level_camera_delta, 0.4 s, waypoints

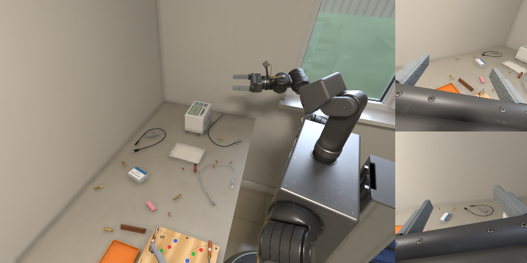R 192 459 992, -99 7 14, 14 0 99, 110. L -157 644 268, -57 7 82, 82 11 56, 110. Base. Camera 939, 2 61 79, 100 -3 0

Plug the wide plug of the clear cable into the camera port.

R499527521502500493500 L508529536496505486460 B500500500
